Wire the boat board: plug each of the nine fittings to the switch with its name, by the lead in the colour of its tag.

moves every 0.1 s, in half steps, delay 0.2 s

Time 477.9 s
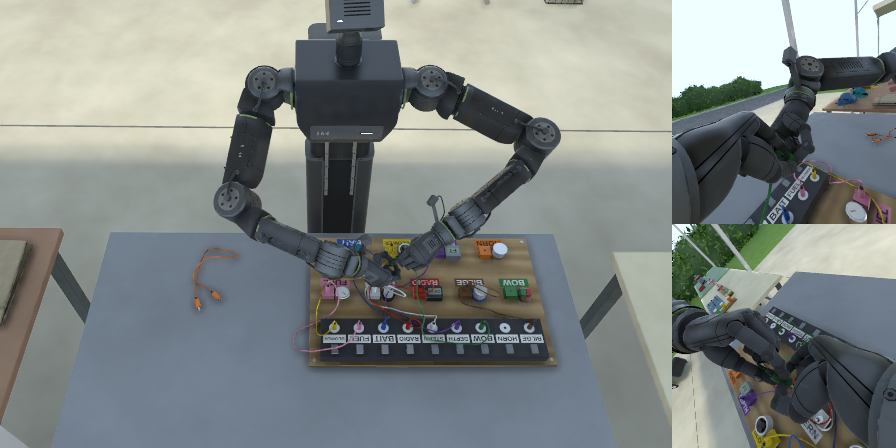C552 R539798450554541574557548433002t514528590i515548591m505537553r491536547l482535543e442777479 L540794449437578502548537580001t512471605i513451605m505463556r492466551l483467546e630758519

hold
Lm500499498r499499499l500499499
hold
hold
hold
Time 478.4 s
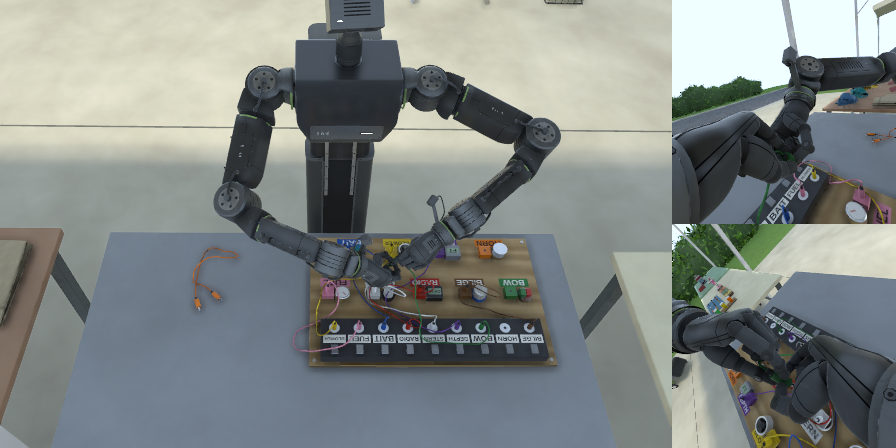C552 R539798450554541574557548433002t514528590i515548591m505537553r491536547l482535543e442777479 L540794449437578502548537580001t512471605i513451605m505463554r492466549l482467544e630758519

Ri501495498 Lr500499499l500499499
Rt502506497i501496498
Rt501502499i500498499
Rt500499500i500500499
Rt500499500i500501500
Rt500498500i500502500
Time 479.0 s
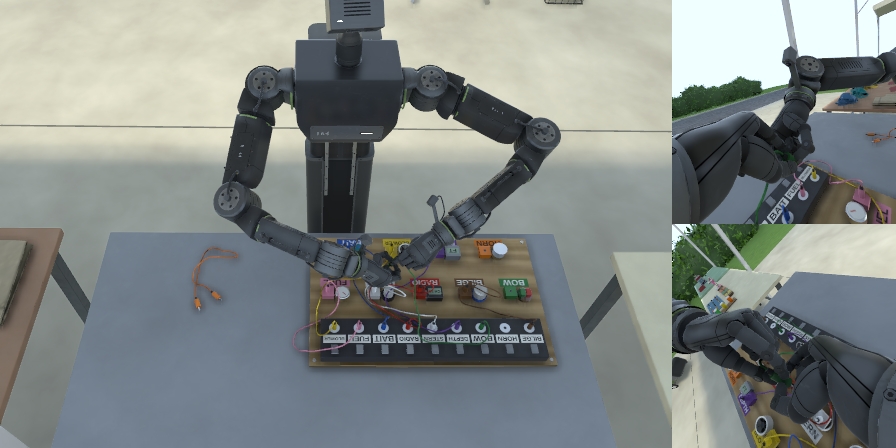C552 R539798450554541574557548433003t514527590i515548591m505537553r491536547l482535543e442777479 L540794449437578502548537580002t512471605i513451605m505462553r492465547l482465543e630758519

Rt500498500i500502500
Rt500495500i499506500m500500501r500500501l500500501
Rt500495500i499507500m500499505r500500503l500499503
Rt500497500m500498506r500497504l500499502
Rm500499506r500498505l501498504
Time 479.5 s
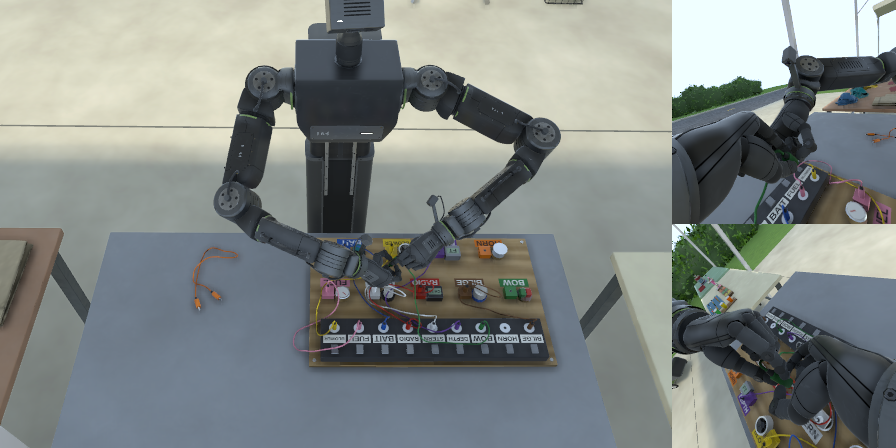C552 R539798450554541574557548433010t514523590i515553591m505537553r491536547l481535543e442777479 L540794449437578502548537580002t512471605i513451605m505462553r492465547l482465543e630758519

Rt501501500m500500505r500499502l500499502
R495496497r500500502 L502494502
R488492491r500500502l500500501 L506488501
R469490483 L522476501
R448490477498500502500m500500501r500500502l501500501e476484499 L542466503498500498500
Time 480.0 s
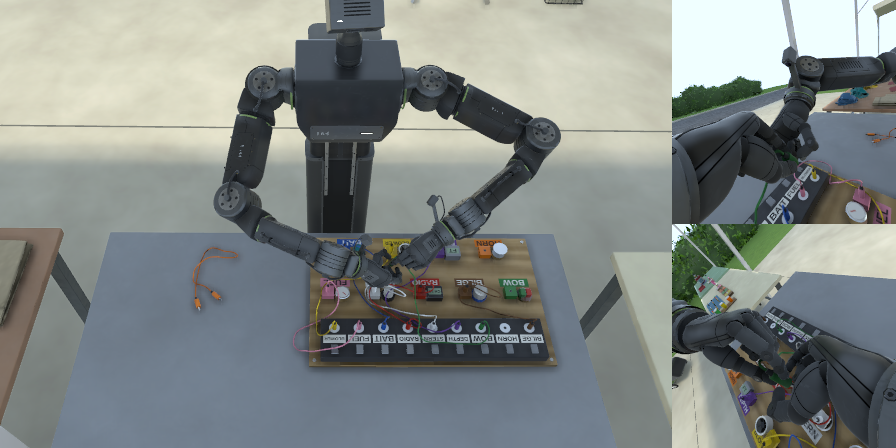C552 R539798450554541574557548433012t514522590i514557591m505536561r491534552l481533547e442777479 L540794449437578502547537580002t512471605i513451605m505462553r492465547l482465543e630758519

R424498480487486516500r500500502l501500501e469466493 L578466506493502492500
R407504487469470532500l500500501e463434482 L612472511487508485500
R395512494454456545500l500500501e455408480 L642488515482512478500
R385518500444450552500l500500501e446400487 L659504519479516471500
R374526506438450552500e435406499 L667520523480518469500
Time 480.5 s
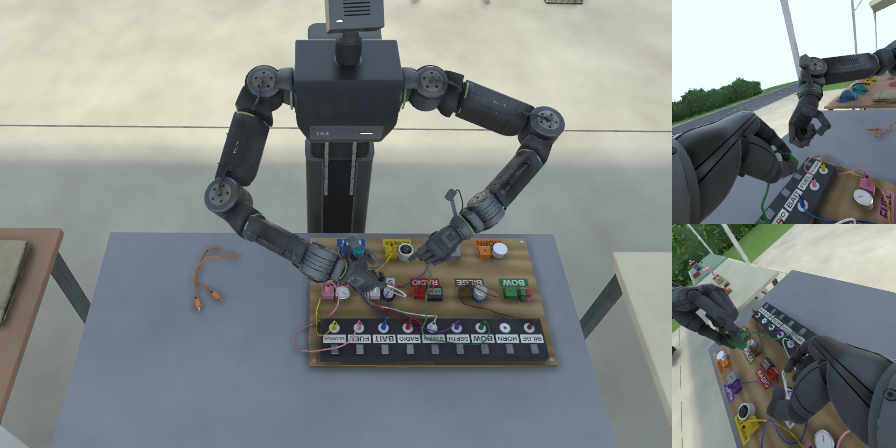C552 R527798446543552574558547433012t514522590i514557591m505536562r492533555l482533548e437772478 L554789449441581500551537578002t512471605i513451605m505462553r492465547l482465543e634755526

R363530510432450549500e421420514 L667532523482520468500
R354536514427450544500l500500501 L665544524489520467500
R345540517425450537500 L660556525493520466500
R341546520425450527500 L658568525499518465500
R336548523427450517500 L654578524503516464500
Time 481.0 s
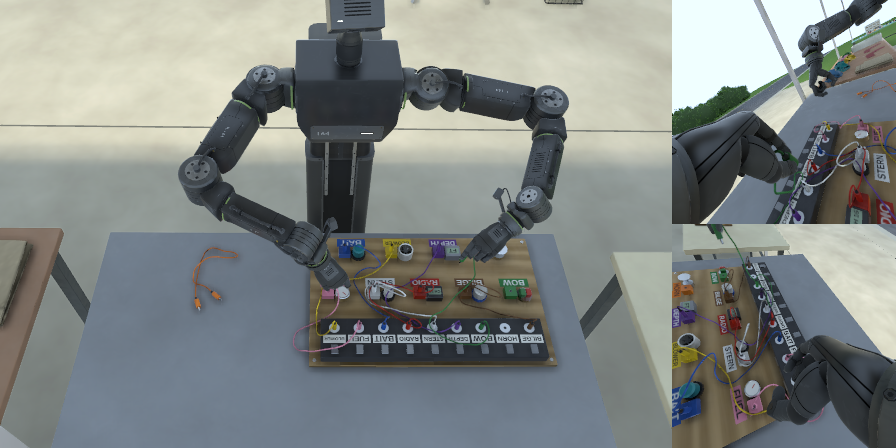C552 R503804446502585552565538434012t514522590i514557591m505536562r492533555l482533549e423756478 L583793453457590496565534568002t512471605i513451605m505462553r492465547l482465543e638749539

R333552524433448508500 L646592525509512465500
R333554524438446501500 L636606524514510464500
R342552522449448498500 L616618520515506466500
R355550519458450493500 L594626518515504468500e488536459
R376544515469456493500 L565614514514502474500
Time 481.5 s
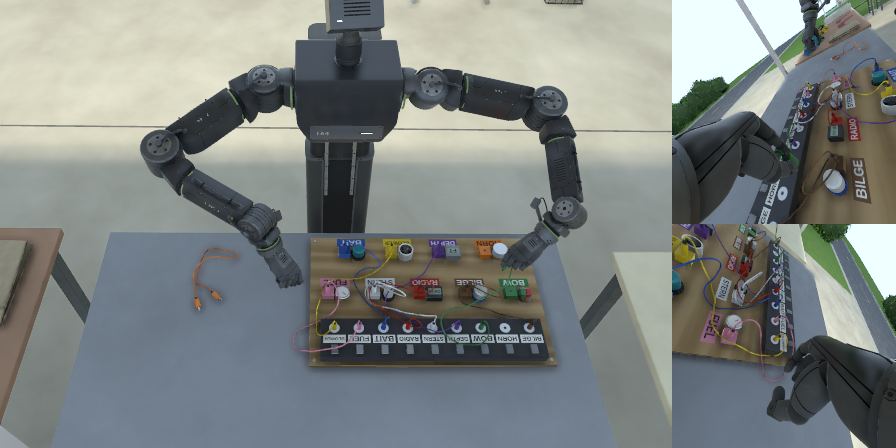C552 R468815447483599498585513449012t514522590i514557591m505536562r492533555l482533550e397755499 L616811458479598502578515561002t512471605i513451605m505462553r492465547l482465543e638750540

R393538512477460493500 L539596510
R410534510485466495500 L519568506506500489500
R422530510489468496500 L505542505
R431526508491470494500 L502522502501500496500
R435526509493470494500
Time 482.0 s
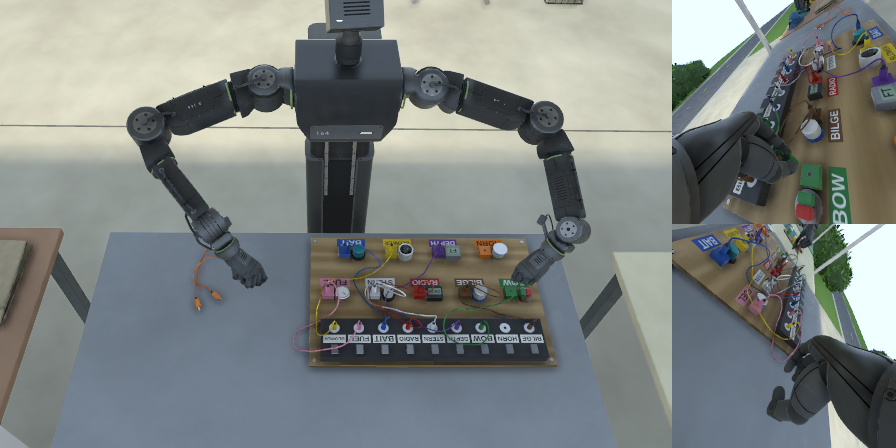C552 R447823449491597478596502471012t514522590i514557591m505536562r492533555l482533550e386754518 L627830460491599510580501560002t512471605i513451605m505462553r492465547l482465543e636757533

R431528508495466495500
R423532508496462497500 L500500502
R399544505500448500500
R376556505506434501500
R369564503509428504500e534542436
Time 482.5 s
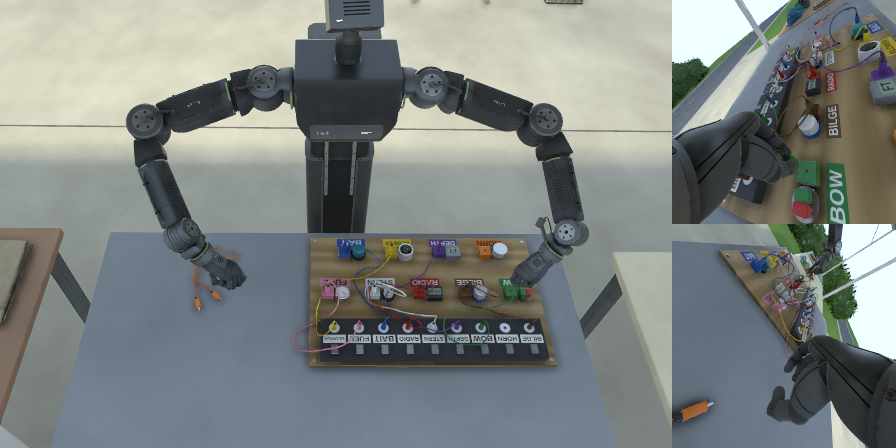C552 R431830450501596473600498496012t514522590i514557591m505536562r492533555l482533550e384755522 L627833460493599510580500560002t512471605i513451605m505462553r492465547l482465543e635758533

R375566502511434504500e545542422
R402560500507452506500
R431550498
R461536500 L499498504
R481524502
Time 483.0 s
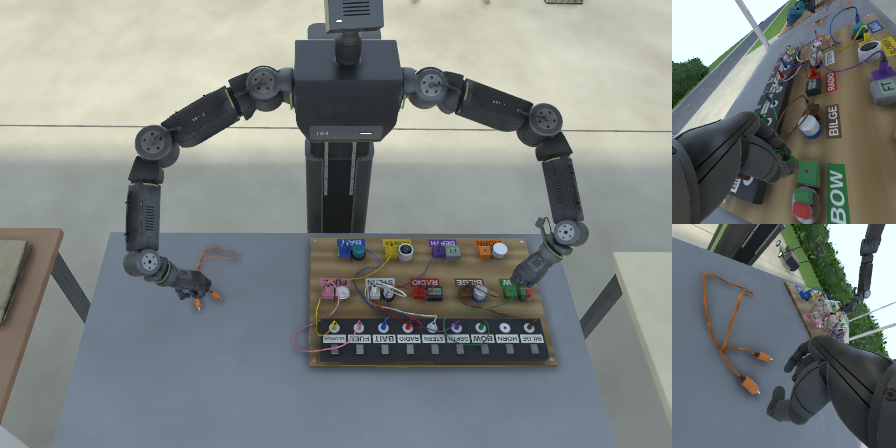C552 R409842450509598480593499536012t514522590i514557591m505536562r491533555l482533550e390762512 L627833460493599510580499560002t512471605i513451605m505462553r492465547l482465543e635758533

R491512502
hold
hold
hold
hold
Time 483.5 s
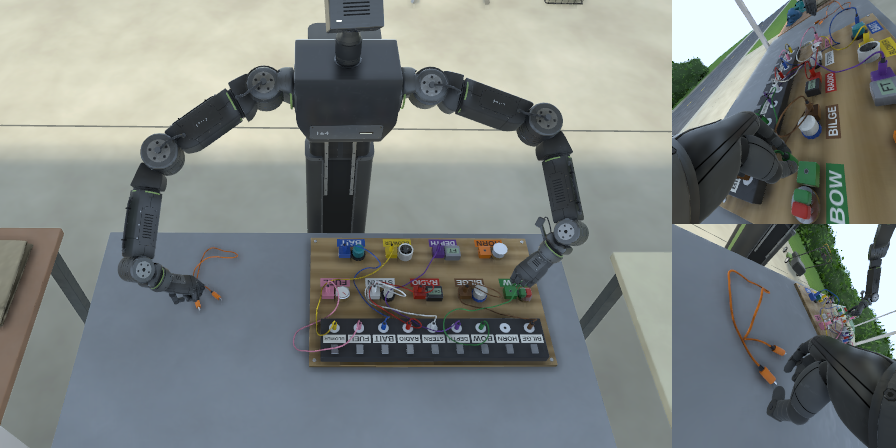C552 R405846450508598481592500539012t514522590i514557591m505536562r492533555l482533550e394766508 L627833460493599510580499560002t512471605i513451605m505462553r492465547l482465543e635758533

hold
hold
R502500502
R502500500 L502498502
hold
R502498502
R502498502
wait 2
R510508502502502500500 L502510502501500506500
R520518504502506500500 L504520503500500510500
R524532503 L504530503499500512500
R524538501500506500500 L504532503500500510500
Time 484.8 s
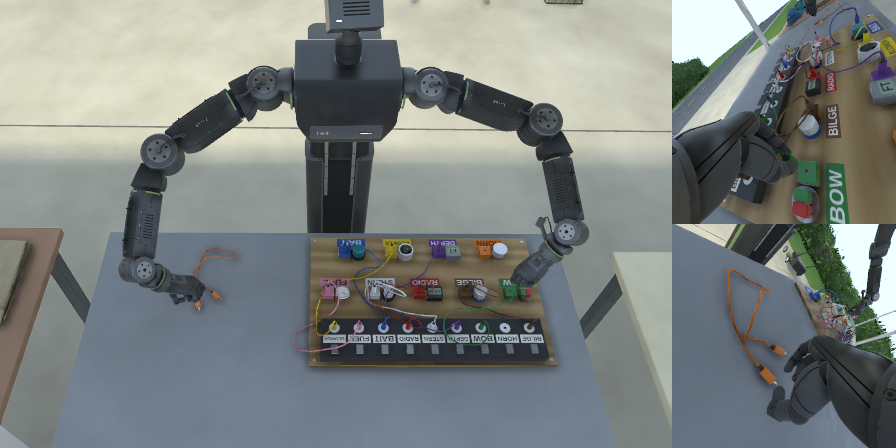C552 R405847449508598481592500538012t514522590i514557591m505536562r492533555l482533550e394766508 L627833460493599510580500560002t512471605i513451605m505462553r492465547l482465543e635758533

R518540500 L501532504
R512536501 L500528502
R506530501 L500524502
R504522503 L500520502
R500516502 L500516502
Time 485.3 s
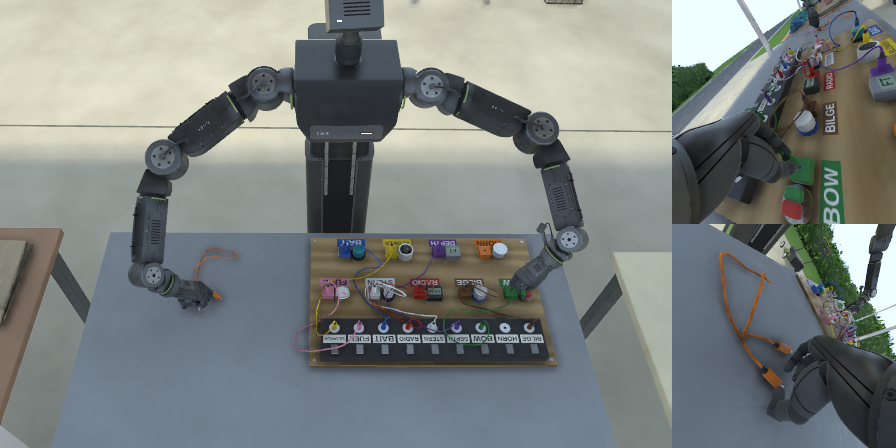C552 R410854449507598481594500535012t514522590i514557591m505536562r492533555l482533550e396770507 L628839461486599510580505560002t512471605i513451605m505462553r492465547l482465543e633763530

R502510502 L500512502
hold
R500502502 L500506502
Ri500500501
hold
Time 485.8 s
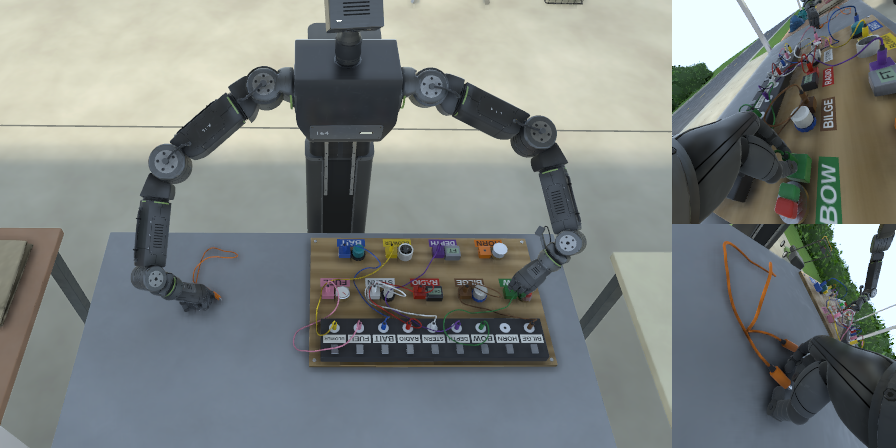C552 R410857449507598481594500535012t514522590i514557591m505536562r492533555l482533550e398772506 L628842461486599510580505560001t512470604i513450605m505462553r492465547l482465543e632765529

hold
Ri500501502 L498508502t502482493i503517493r500499499
L498512502i503518493
L498516502t502481493i503519493
L500518502
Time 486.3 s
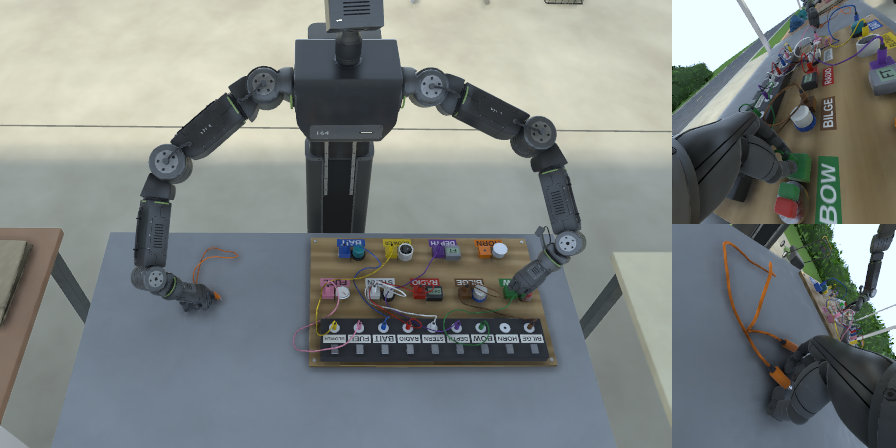C552 R410857449507598481594500535012t514522590i514557591m505536562r492533555l482533550e398772506 L628842461486599510580505560001t512470604i513451605m505462553r492464547l482465543e632765528

L500516502500500500500
hold
Ri499501502
Lt507487495i493513493
Ri499502502
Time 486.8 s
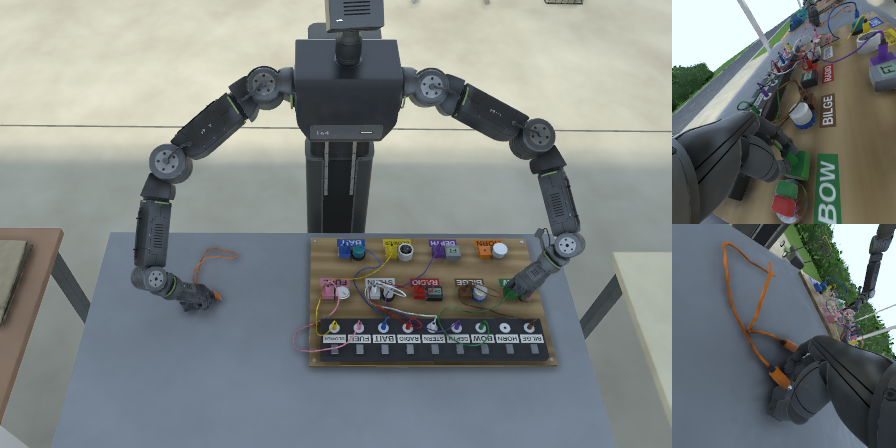C552 R410857449507598481594500535012t514522590i515557591m505536562r492533555l482533550e398772506 L628844460486599510580505560000t507465602i523455605m505462553r492464547l482465543e632766528

Lt508487496i496513494
hold
hold
hold
R500504500 Lt510486495
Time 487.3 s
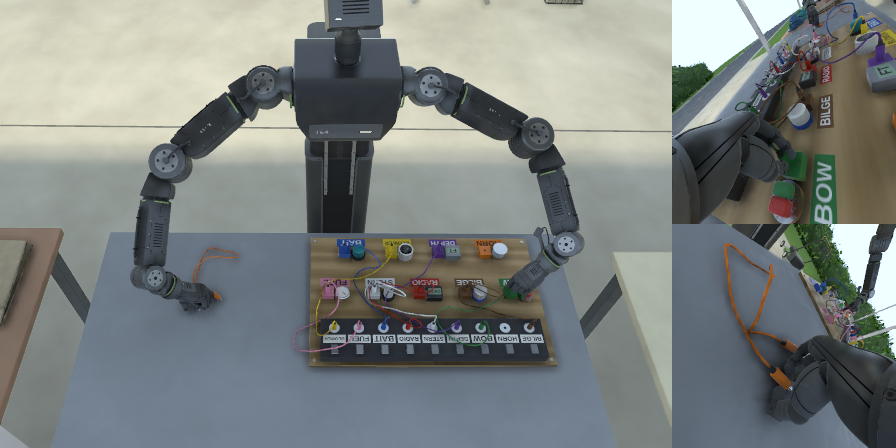C552 R410857450507598481594500535012t514522590i514557592m505536562r492533555l482533550e398772506 L628844461486599510580505560000t503464602i520458604m505462552r492464547l482465543e632766528

hold
L496504499
hold
Ri499503501 L498502502t509493498i496506497m500501502r500501501l500500501
L497498505t508505501i494495500m500502506r500502505l500501503
Lt507513502i494487501m500501506r500502507l501502506
Lt508514502i496485501m500501507r500501506
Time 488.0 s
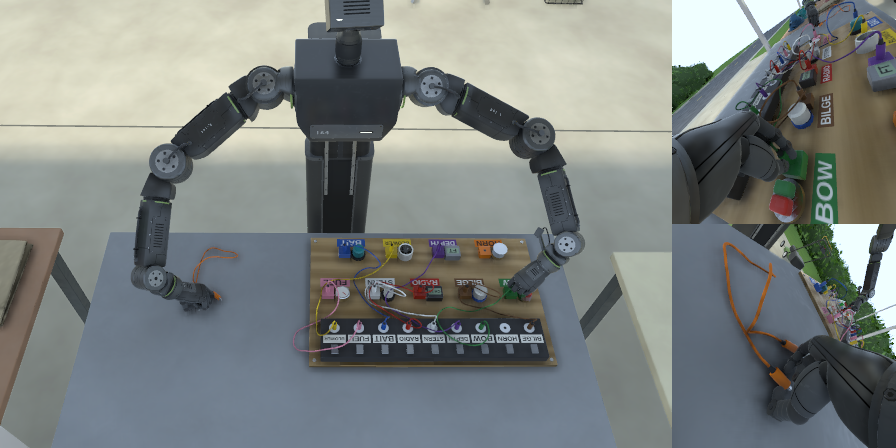C552 R410857450507598481594500535012t514522590i514557591m505536562r492533555l482533550e398772506 L628844461486599510580505560000t503464602i518458604m505463553r492465547l482465543e632766528

L502490498t505511501i497483502m500499507r500500504l500501503
Ri499502502 L501482496t502505501i496483502m499499507l500500502
L501478494i496483502r500500502
L499476496i496486501r500500501
L498482500t500499500i497492500m500500501
